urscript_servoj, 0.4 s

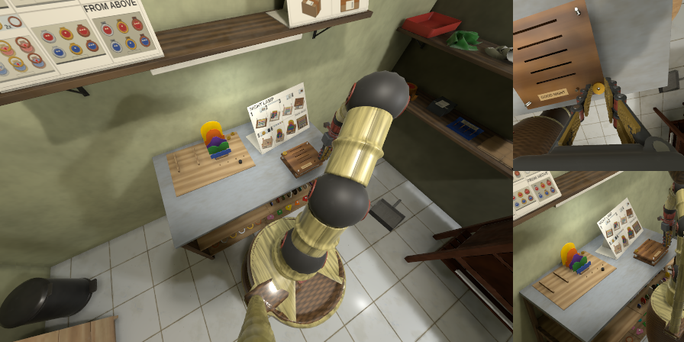R joints 54 19 32 87 0 42 138, 371 -472 82, 0 0 -100, -20 -98 0, 24. Torso joints 192. Base. Camera 35 153 870, 47 -26 -85, -49 -87 0
servoj([0.9450, 0.3385, 0.5538, 1.5210, -0.0025, 0.7294, 2.4021])
rq_move(208)
set_torso([0.192])
set_base([0.000, 0.000, 0.0000])

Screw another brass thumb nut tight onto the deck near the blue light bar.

servoj([0.9460, 0.3377, 0.5541, 1.5206, 0.0030, 0.7235, 2.3970])
rq_move(179)
set_base([0.000, 0.000, -0.0001])
